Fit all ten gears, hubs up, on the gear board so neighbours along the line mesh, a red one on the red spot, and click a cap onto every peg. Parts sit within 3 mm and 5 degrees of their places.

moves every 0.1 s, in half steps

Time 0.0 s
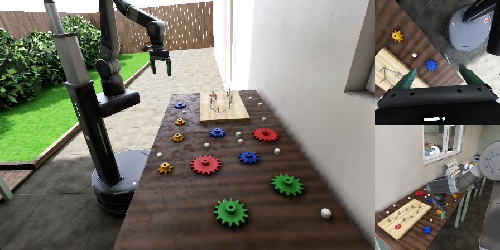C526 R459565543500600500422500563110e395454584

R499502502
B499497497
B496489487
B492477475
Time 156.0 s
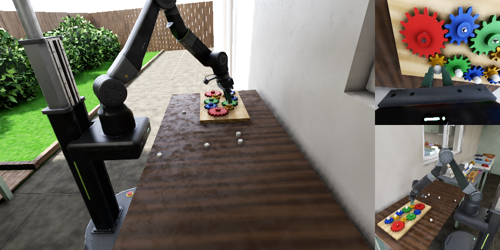C526 R548601515525597506478500597020e476477495

R498522498
R498520498
R498520498
hold
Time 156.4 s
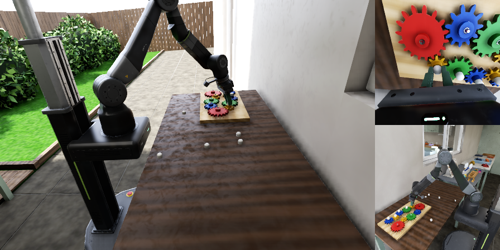C526 R549605515525597506478500597020e477478496

hold
R496506497500500502500
R496498497
R496494497
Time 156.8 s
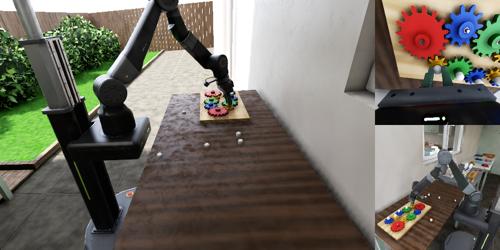C526 R549605515525597506478500597020e477478496

hold
hold
R496494497500500500518
hold
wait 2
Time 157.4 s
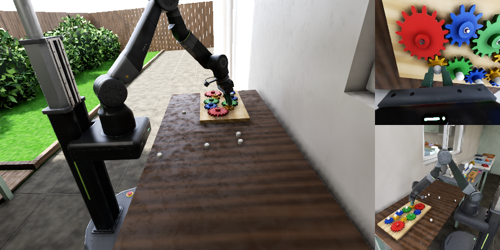C526 R549604515525597506478500597024e477478496

hold
hold
R500502498
hold
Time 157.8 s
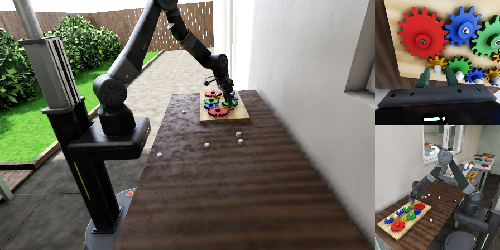C526 R548604515525597506478500597038e477478496

hold
hold
R499480496
R498460486500502502500
R498458453499506504500
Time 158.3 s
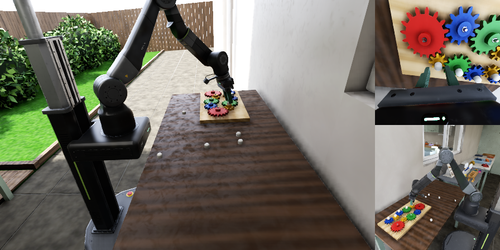C526 R548599514524597506478500598038e475475494

R499472419499508508500
R498486399499510510500
R498494395499510510500
R496500397497510510500
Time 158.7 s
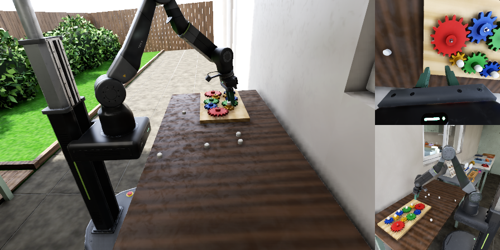C526 R548595497519598504484499599038e475472484

R496502397497510508500
R498502395499510508500
R498500395499512510500
R498504397499512510500
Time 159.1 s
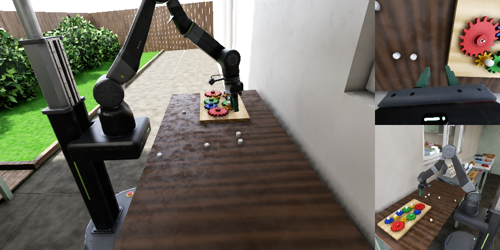C526 R548595475513599502492499600038e478471473

R496506397499510508500
R498512397499510508500
R497520401499510510500
R499536407499510510500
